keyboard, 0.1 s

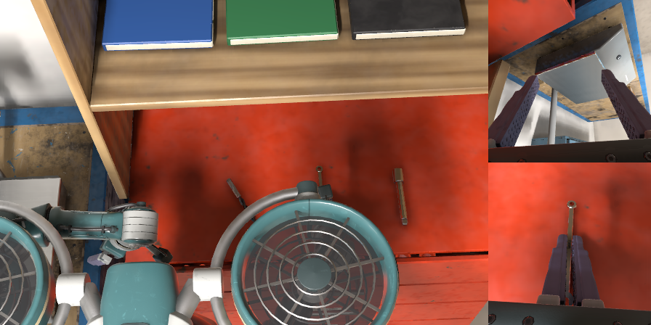R 95 1381 661, -2 64 77, 100 0 3, 6. L -332 1339 559, -46 85 26, -41 5 -91, 80. Camera 1409, -4 88 47, 100 5 0

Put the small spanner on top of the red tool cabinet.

R> f2 x6
